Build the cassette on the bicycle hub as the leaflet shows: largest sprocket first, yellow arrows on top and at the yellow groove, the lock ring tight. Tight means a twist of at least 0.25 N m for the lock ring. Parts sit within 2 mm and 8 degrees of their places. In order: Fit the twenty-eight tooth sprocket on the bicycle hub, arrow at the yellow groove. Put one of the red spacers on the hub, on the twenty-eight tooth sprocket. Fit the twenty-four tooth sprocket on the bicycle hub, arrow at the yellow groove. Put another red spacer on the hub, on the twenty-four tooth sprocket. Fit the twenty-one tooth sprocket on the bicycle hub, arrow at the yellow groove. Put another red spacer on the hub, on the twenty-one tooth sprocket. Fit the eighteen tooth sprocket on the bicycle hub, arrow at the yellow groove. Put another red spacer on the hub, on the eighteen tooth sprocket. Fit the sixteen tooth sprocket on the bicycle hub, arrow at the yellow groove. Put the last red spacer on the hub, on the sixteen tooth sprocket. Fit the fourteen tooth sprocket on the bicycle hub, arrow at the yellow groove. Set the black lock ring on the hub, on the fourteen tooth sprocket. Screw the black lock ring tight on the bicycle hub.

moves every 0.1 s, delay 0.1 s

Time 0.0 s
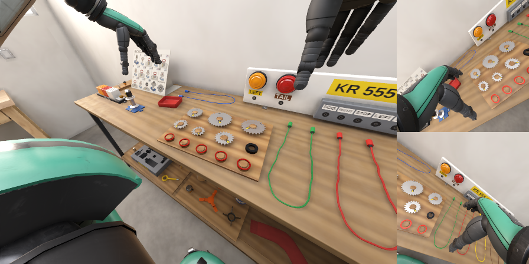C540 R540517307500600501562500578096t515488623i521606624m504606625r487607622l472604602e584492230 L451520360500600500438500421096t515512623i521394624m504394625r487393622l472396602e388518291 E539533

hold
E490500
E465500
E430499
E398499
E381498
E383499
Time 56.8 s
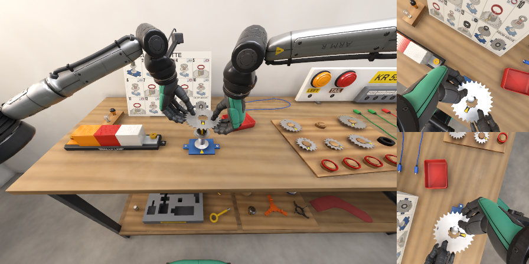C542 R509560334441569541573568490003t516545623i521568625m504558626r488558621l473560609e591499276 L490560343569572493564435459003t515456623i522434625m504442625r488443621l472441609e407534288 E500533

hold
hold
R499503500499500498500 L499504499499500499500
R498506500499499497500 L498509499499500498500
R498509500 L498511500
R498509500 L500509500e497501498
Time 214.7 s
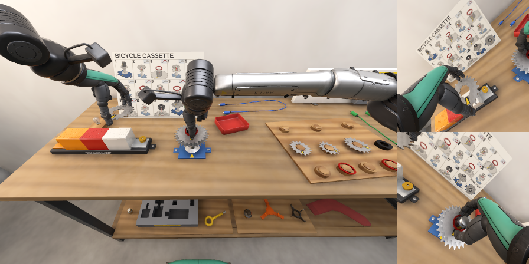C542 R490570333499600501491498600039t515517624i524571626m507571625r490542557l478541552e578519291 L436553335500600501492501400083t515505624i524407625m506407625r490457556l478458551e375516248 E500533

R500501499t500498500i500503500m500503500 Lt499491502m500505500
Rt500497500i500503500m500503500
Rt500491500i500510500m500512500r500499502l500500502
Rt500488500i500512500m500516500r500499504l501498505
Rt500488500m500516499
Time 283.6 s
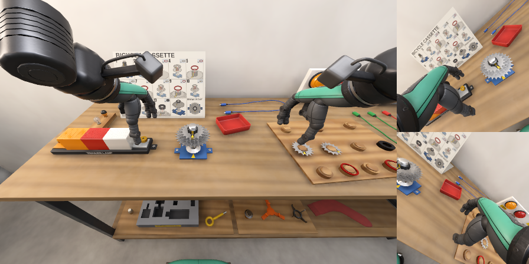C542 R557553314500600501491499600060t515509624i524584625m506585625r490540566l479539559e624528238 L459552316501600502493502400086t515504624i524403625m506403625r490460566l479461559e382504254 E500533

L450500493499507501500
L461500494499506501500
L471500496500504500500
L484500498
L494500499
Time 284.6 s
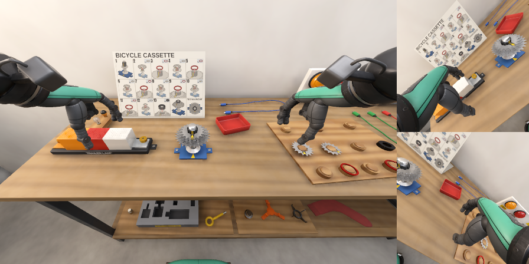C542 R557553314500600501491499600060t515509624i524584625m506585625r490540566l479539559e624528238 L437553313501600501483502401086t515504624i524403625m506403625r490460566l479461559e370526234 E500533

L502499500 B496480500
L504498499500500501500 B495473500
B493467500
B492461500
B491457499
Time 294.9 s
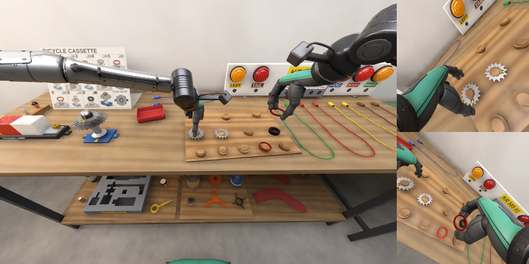C542 R557552334500600502491498600038t515519624i524572625m506572625r490541558l479541553e620525252 L495579350500600502484501401086t515504624i524403625m506403625r490460566l479461559e417508288 E500533

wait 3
L499500499
hold
hold
L500499500
hold
L500500500
L499505501500498500500
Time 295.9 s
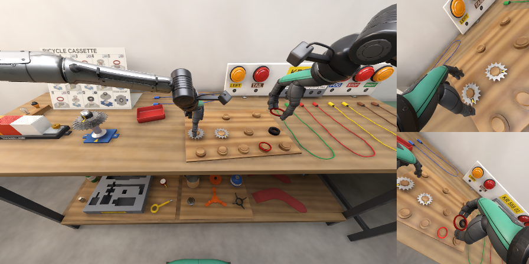C542 R556552334500600502491498600038t515519624i524572625m506572625r490541558l479541553e620525252 L495579350500600502484501401086t515504624i524403625m506403625r490460566l479461559e417508287 E500533

L497511502500495500500
L497516502499493500500
L498517502500493500500
L499515501500495500500
L499513500500497500500
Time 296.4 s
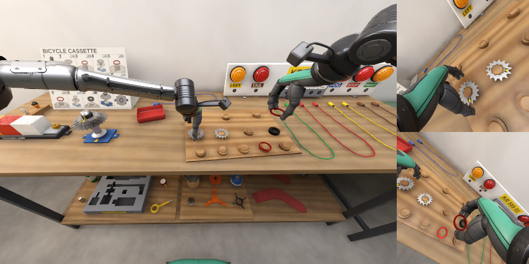C542 R556552334500600502491498600038t515519624i524572625m506572625r490541558l479541553e620525252 L494585351500600501493501400086t515504624i524403625m506403625r490460566l479461559e418511289 E500533

L500510500
L500507500
L500503500
hold
hold
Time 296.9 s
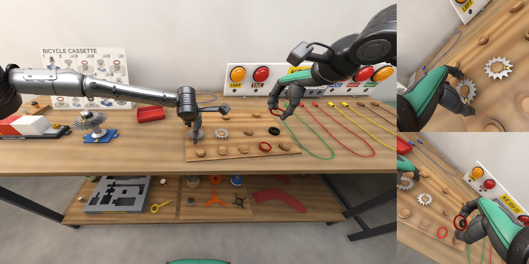C542 R556552334500600502491498600038t515519624i524572625m506572625r490541558l479541553e620525252 L494589351500600501494501400086t515504624i524403625m506403625r490460566l479461559e419513290 E500533

Lt500497500i500504500m500503500
Lt500495500i500506500m500505500
Lt500495500m500505500
Lt500495500i500506500m500505500
Rt500507499i500497499m500498500r500501499 Lt500495500i500506500m500505500
Lt500495500i500506500m500505500
Lt500495500i500506500m500505500
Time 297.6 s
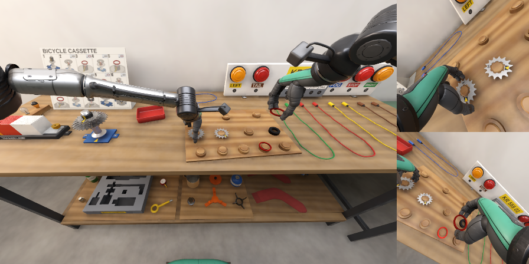C542 R556552334500600502491498600038t515519624i524572625m506572625r490541558l479541552e620525252 L494589351500600501494501400072t515497624i524411625m506410625r490460566l479461559e419513290 E500533

Lt500496500i500506500m500505500
Lt500501500i500501500m500505500
Lt500501500m500501500
Lt500495500i500502500r500500499
Lt500488500i499505500m500502500r500500497l500499498
Ll501500497
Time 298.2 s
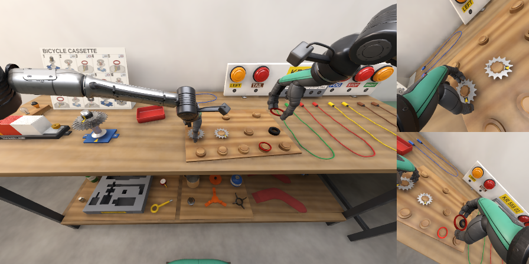C542 R556552334500600502491498600038t514519624i524572625m506573626r490542557l479541552e620525252 L494589351500600501494501400065t515495624i524415625m506415625r490460566l479461559e419513290 E500533

Li499506500m500504500r500500497
Lt501491500m500505499r500500497l501500497
hold
Lr500500497l500500498
Lr499500497l500500498
L500499500
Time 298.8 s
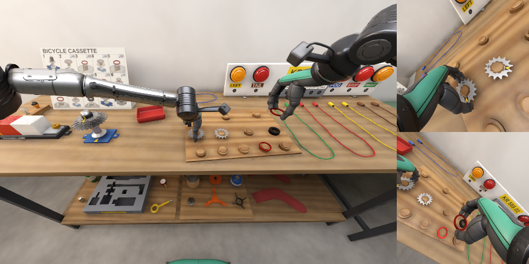C542 R556552334500600502491498600038t514519624i524572625m506573626r490542557l479541552e620525252 L494589351500600501494501400063t515493624i524416625m506415625r491460561l480461555e419513290 E500533

L500497500i500506500r500499497l500499498
L500495500
L500493499e499494498
L500491499m500503500r499499499l500499499e500494498
L500488500e498493497
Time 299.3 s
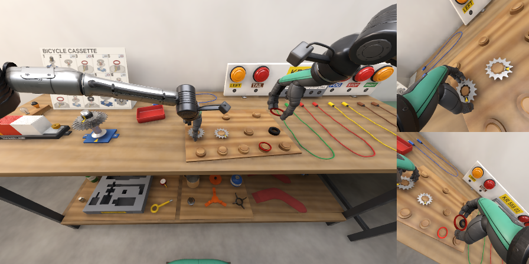C542 R556552334500600502491498600038t514519624i524572625m506573626r490542557l479541552e620525252 L494588351500600501494501400063t515494624i524416625m506415625r491459557l479460552e419512290 E500533

Rt502507499m500496499 L499482500e497492496
L497474498r500499499l500499499e494489494
L488467492500499500500e484485488
L477460486500498500500e475482482
L464461478500497500500e466483475
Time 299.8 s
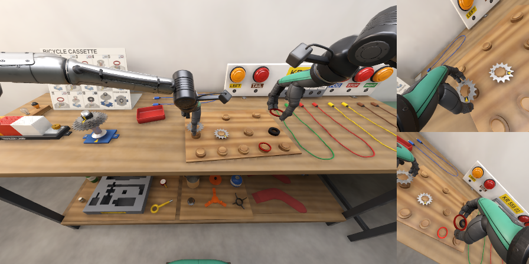C542 R556552335500600502491498600038t516519624i524573625m506572625r490542557l479541552e620525251 L492578350500600501495501400063t515493624i524416625m506415625r490458556l478458551e416508287 E500533

L455460475500496500500e458486468
L446466477500496500500e453493463
Rt499507499 L440472481499496500500e453502461
L436480486499496501500e454509459
L435485490499496501500e459516460
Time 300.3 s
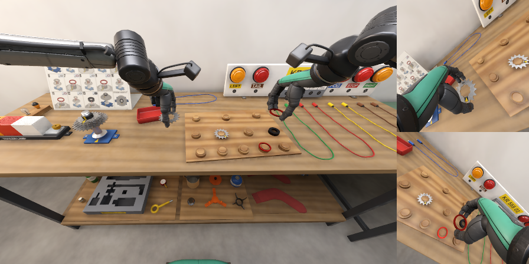C542 R556553335500600502491498600038t516519624i524573625m506572625r490542557l479541552e620525252 L469560339501600502501502400063t515493624i524416625m506415625r490458556l478458551e395503270 E500533

L440487493499496501500e464519462
R500499500 L447489494499496500500e473518467
L458492495e481515474
L469494497500498501500
L483496498
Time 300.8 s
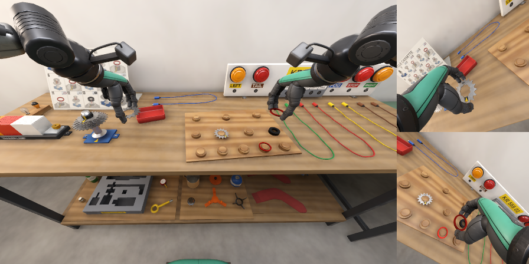C542 R557552334500600502491498600038t515519624i524572625m506572625r490542557l479541552e620525252 L441553335501600501507501400063t515493624i524416625m506415625r490458556l478458551e379511252 E500533

hold
L499500500
hold
L500500500 B500501500
B501505500
B503514500
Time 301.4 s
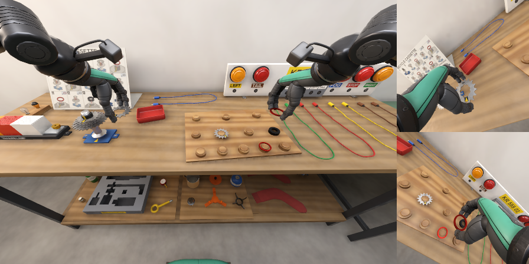C542 R556552334500600502491498600038t515519624i524572625m506572625r490542557l479541552e620525252 L436552334500600501508501400063t515493624i524416625m506415625r490458556l478458551e377513250 E500533

B505524500
B507535500
B508544501
B510552501
B511558501
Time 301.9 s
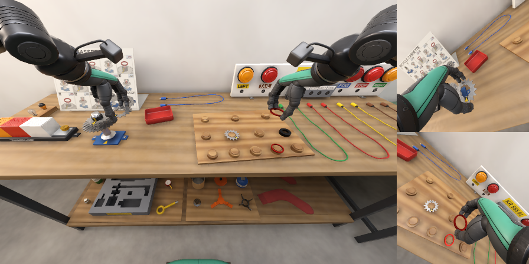C542 R556552334499600502491498600038t515519624i524572625m506572625r490542557l479541552e619525252 L436552334500600501508501400063t515493624i524416625m506415625r490458556l478458551e376512250 E500533

B513564500
B513568500
Rt501507499 B514571500
B514571501
B514571501
